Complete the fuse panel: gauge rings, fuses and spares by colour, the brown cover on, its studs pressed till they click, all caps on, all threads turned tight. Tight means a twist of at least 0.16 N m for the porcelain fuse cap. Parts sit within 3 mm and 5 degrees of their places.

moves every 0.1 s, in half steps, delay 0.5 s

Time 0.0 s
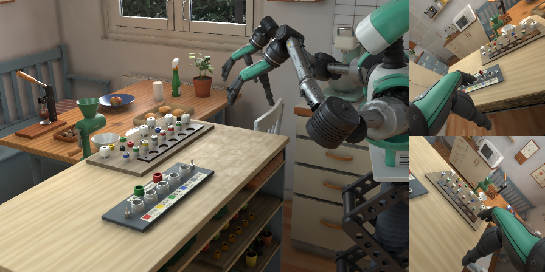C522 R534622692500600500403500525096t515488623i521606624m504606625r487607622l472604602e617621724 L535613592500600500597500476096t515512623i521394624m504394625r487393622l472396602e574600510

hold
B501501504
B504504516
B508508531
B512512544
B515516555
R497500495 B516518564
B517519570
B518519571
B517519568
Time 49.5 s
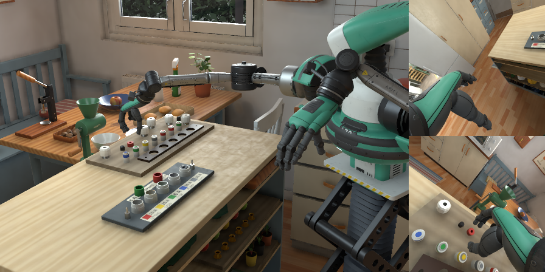C522 R429664673500600500413500550044t515518624i524576625m506576625r490540566l478539559e535617674 L554612493500600500586500550096t515512623i521394624m504394625r487393622l472396602e639600461

hold
R502518499498500501500t500503500i500497500m500497500
R503536498t500505500i500495500m500495500
R503544498i500495500m500495500
R502544499t500504500i500495500m500495500
R502534499t500504500i500495500m500495500
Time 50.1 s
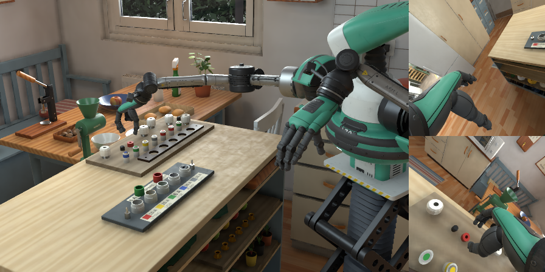C522 R427666676500600501412500547044t515518624i524576625m506576625r490540566l478539559e534618673 L554612493500600500586500550096t515512623i521394624m504394625r487393622l472396602e639600461

R502522499t500504500i500495500m500495500
R500510500t500504500i500495500m500495500
Rt500504500i500495500m500495500
Rt500505500i500495500m500495500
Rt500505500i500495500m500495500
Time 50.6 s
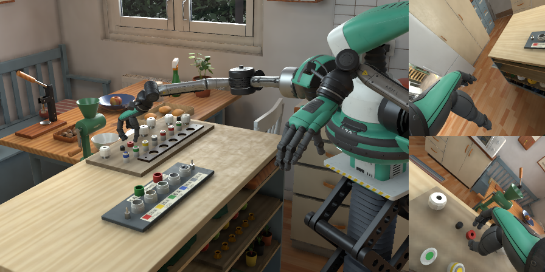C522 R427676676500600500412500547032t515523624i524569625m506570625r490540566l478539559e534621672 L554612493500600500586500550096t515512623i521394624m504394625r487393622l472396602e639600461

Rt500499500i500495500m500500499
Rt500504499i500499500m500498499
R501498502t501510497i499498498m500496498r500500498l501500498
R502488499t501511497r500500497
R501476494500498500500i499497499r500500497l501500497
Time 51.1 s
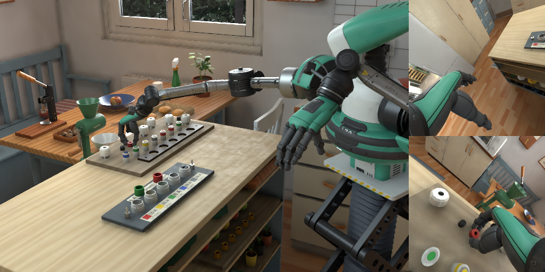C522 R427678676499600500412500547020t515528625i524562625m506563626r490540566l478539559e534621672 L554612493500600500586500550096t515512623i521394624m504394625r487393622l472396602e639600461

R503466478500492500500i499495499m500495498r500500497
R508462455500488500500r500500497l500500498
R514462430500488500500r500500497l500500498
R518466410499488498500
R518472397499486498500t501510498r500500497l501501498
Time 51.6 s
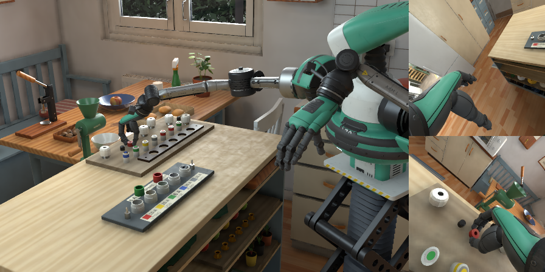C522 R427677676500600500412500547018t515529624i524562625m506563625r490540565l479539558e534621672 L554612493500600500586500550096t515512623i521394624m504394625r487393622l472396602e639600461

R519478394500486500500t501511497i499495498m500494498l501501498
R520484393500486500500t501512497i499494498r500501497l500501498e486494485
R520486393499488498500l500501498
R520488393499488498500
R520492393499486498500r500501499l500501499
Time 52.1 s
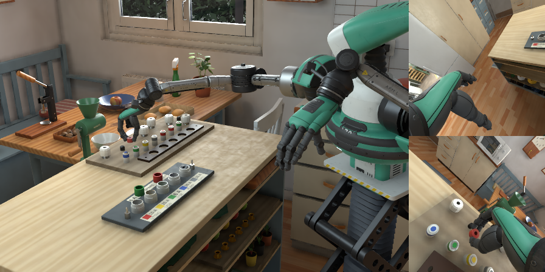C522 R430668661499600500408499538018t515529624i524561625m506563625r490540560l479539555e536618675 L554612493500600500586500550096t515512623i521394624m504394625r487393622l472396602e639600461

R520492393500486500500
R520494393500488500500
R520496393500488500500r499502499
R520498393499486498500
R520500393499486498500
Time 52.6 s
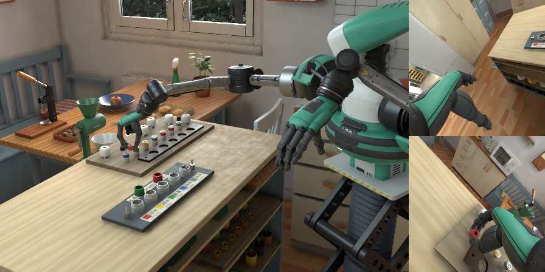C522 R435663632500600500404500527018t515529624i524561625m507562625r490541557l479541551e532618671 L554612493500600500586500550096t515512623i521394624m504394625r487393622l472396602e639600461

R520500393500488500500
R520502393500488500500
R520504393500486500500
R520506396500486500500
R518508400498488501500
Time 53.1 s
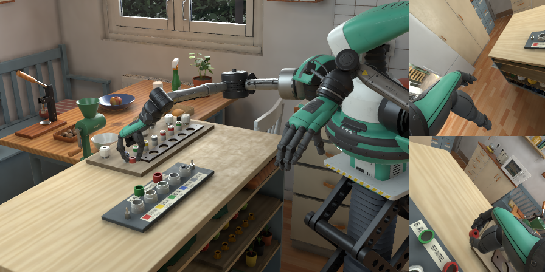C522 R441662602500600500401500514018t515529624i524561625m507562625r490543556l478542551e526620659 L554612493500600500586500550096t515512623i521394624m504394625r487393622l472396602e639600461

R516512414498488501500
R514514433500488500500
R509516457500490500500
R506516478498492501500
R502510493
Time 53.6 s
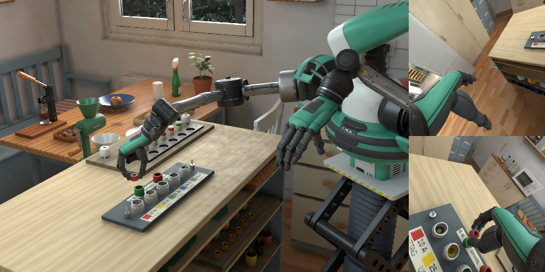C522 R446663573500600500400500502018t515529624i524561625m507562625r490543556l478542551e521622642 L554612493500600500586500550096t515512623i521394624m504394625r487393622l472396602e639600461

hold
hold
R500500500
hold
R502504499504500502500
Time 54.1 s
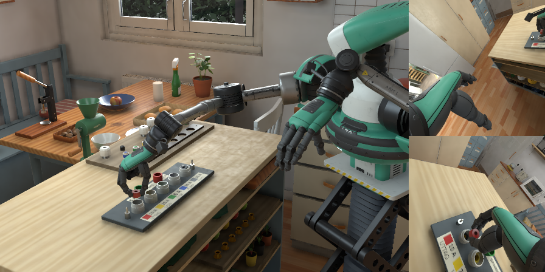C522 R449667557500600500400500492018t515529624i524561625m507562625r490543556l478542551e520624631 L554612493500600500586500550096t515512623i521394624m504394625r487393622l472396602e639600461

R505508496507500505500
R503510498
R502512499
R500512500
R500510500
R500508500
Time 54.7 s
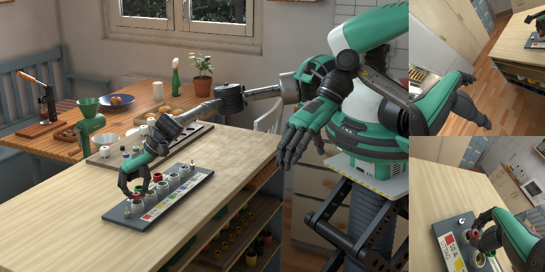C522 R449668557499600502400499492018t515529624i524561625m507562625r490543556l478542551e520624631 L554612493500600500586500550096t515512623i521394624m504394625r487393622l472396602e639600461

R500506500
hold
hold
R501502502t501509498i499496499m499495498
Rt500503500i500499500m500498500
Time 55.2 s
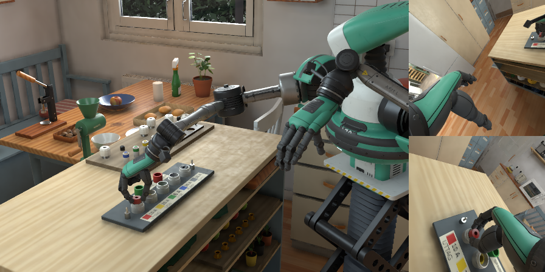C522 R449671556498600502400498492018t515529624i524561625m507562625r490543556l478542551e520625631 L554612493500600500586500550096t515512623i521394624m504394625r487393622l472396602e639600461

Rt500499500i500501500m500501500
Rt500499500i500501500
R500502500t500499500i500502500m500503500
R500502500t500498500i500503500
Rt500495500i500507500m500508501r500499501l500499501
R500498500t500491500i500510500m500514501r500499502
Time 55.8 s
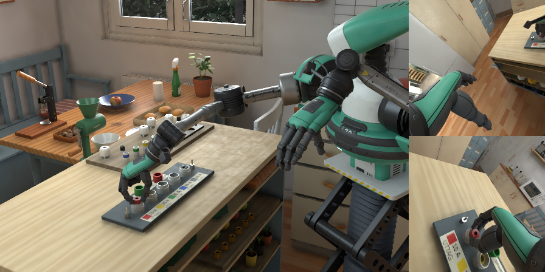C522 R449672556497600502400498492018t515528625i524561625m506562625r490543556l478542551e520625631 L554612493500600500586500550096t515512623i521394624m504394625r487393622l472396602e639600461

R500484503t500494500m500515501r500498506l501498505
R497468510500502500500i500505500m500507500r500499504l500499504
R490462533500506500500m500499500r500498504l501498504
R484464558500510500500r500498503l501499503
R480472582499510498500r500499503
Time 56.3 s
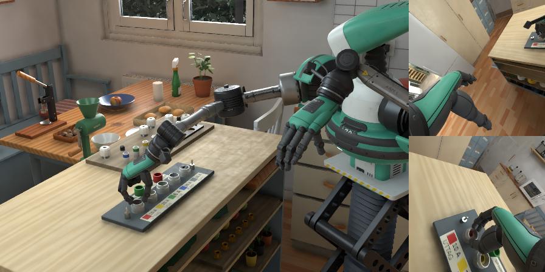C522 R449672556498600503400498492025t515525625i524566625m506564624r490543556l478542551e520625631 L554612493500600500586500550096t515512623i521394624m504394625r487393622l472396602e639600461

R477478594499510498500l500500502
R474484599499512498500r500501502
R475488598500512500500l500500501
R475492598500510500500
R475494598499510498500
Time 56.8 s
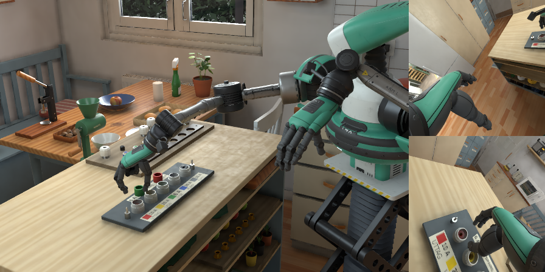C522 R448665563498600503400498496041t515519625i524574625m506575626r490539563l479539557e520622635 L554612493500600500586500550096t515512623i521394624m504394625r487393622l472396602e639600461

R475498601499510498500r500500501
R475498601500510500500
R474500599500510500500
R475502598500512500500
R475506598500512500500
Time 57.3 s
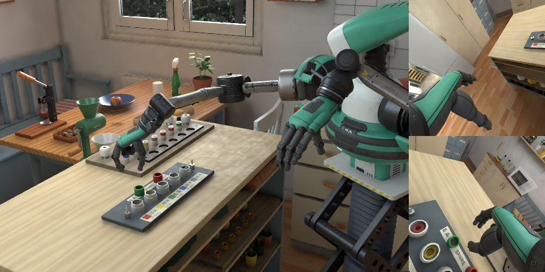C522 R441661590498600502400498506041t515519625i524574625m506575626r490540565l479539559e523620652 L554612493500600500586500550096t515512623i521394624m504394625r487393622l472396602e639600461

R476510595499510498500
R478512586499510498500
R483512569498510501500
R489514547500510503500
R492516529500508500500
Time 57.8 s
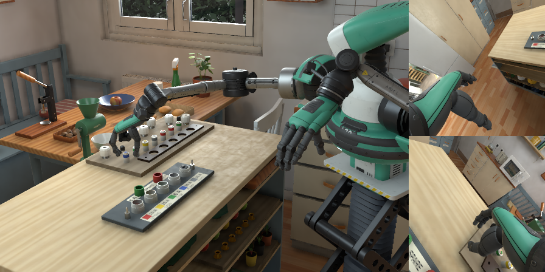C522 R434661617499600501401499516041t515519625i524574625m506575626r490540566l479539559e528619663 L554612493500600500586500550096t515512623i521394624m504394625r487393622l472396602e639600461

R497510515
hold
hold
R512488493501496502500
R528478483500492500500
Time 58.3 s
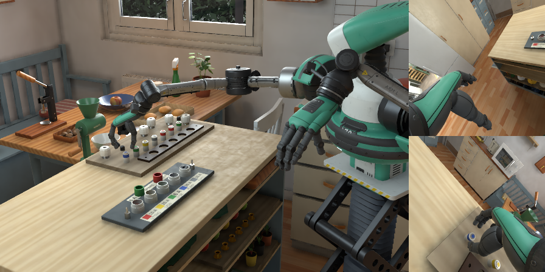C522 R429665638499600500403500526041t515519625i524574625m506575626r490540566l479539559e531619668 L554612493500600500586500550096t515512623i521394624m504394625r487393622l472396602e639600461

R549476475500488500500
R565480467500486500500
R581486457499486498500
R590492450499486498500
R595496449499484498500
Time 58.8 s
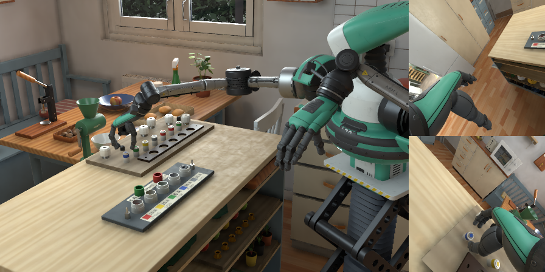C522 R429665639500600500403500526041t515519625i524574625m506575626r490540566l479539559e531619669 L553613493500600500586500550096t515512623i521394624m504394625r487393622l472396602e639600461

R596500448500484497500
R596506448500486497500
R593510450499486498500
R581514457498484497500
R564518465499484496500
